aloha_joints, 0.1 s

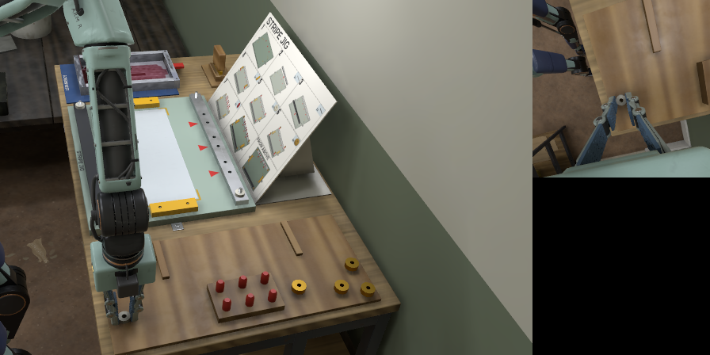R joints 22 52 -35 111 52 43 -1, 325 -307 31, 0 14 -99, 100 0 0, 20. Torso joints 429. Base. Camera 241 -1023 943, 32 71 -63, 94 -32 12
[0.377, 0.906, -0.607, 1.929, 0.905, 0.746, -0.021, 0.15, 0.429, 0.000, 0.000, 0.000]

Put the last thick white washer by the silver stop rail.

[0.373, 0.899, -0.612, 1.931, 0.900, 0.750, -0.018, 0.00, 0.429, 0.000, 0.000, 0.000]
